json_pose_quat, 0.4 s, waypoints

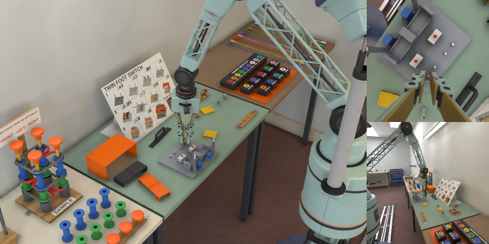R 679 154 55, 1 0 -100, 87 49 0, 14. Base. Camera -326 1623 1443, 46 -66 -59, -82 -57 1
{"arm": {"position": [0.679, 0.154, 0.055], "rotation": [0.004, 0.503, 0.864, 0.000], "gripper": 0.014}, "base": [0.000, 0.000, 0.000]}

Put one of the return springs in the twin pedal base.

{"arm": {"position": [0.679, 0.154, 0.050], "rotation": [0.005, 0.503, 0.864, 0.000], "gripper": 0.026}}
